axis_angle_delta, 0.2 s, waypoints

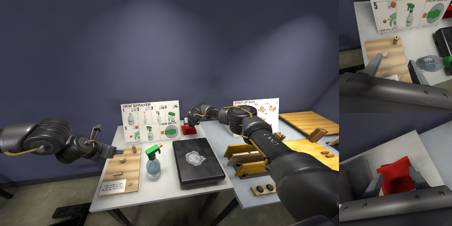R 775 -338 893, 57 -16 -81, -27 -96 0, 66. L 538 166 1026, 51 -30 -81, -50 -87 0, 66. Base. Camera 135 -20 1506, 79 -18 -58, -23 -97 0

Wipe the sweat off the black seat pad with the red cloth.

right position: 0.0 0.0 -2.2; rotation: -0.66 -0.71 0.25 0.1
left position: 0.0 0.0 0.0
